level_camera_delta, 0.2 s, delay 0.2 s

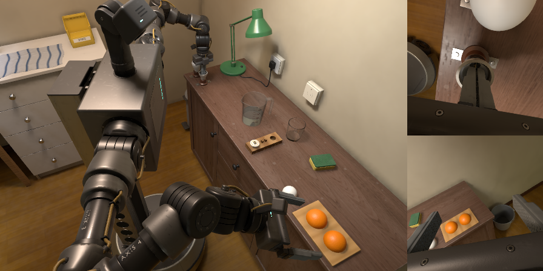R 213 561 261, 91 42 3, 3 1 -100, 110. L -13 908 1381, 0 100 0, 90 0 45, 1. Base. Camera 984, -1 72 69, 100 1 0

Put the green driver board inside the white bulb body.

R500500501 L500500500500500500509 B500500500
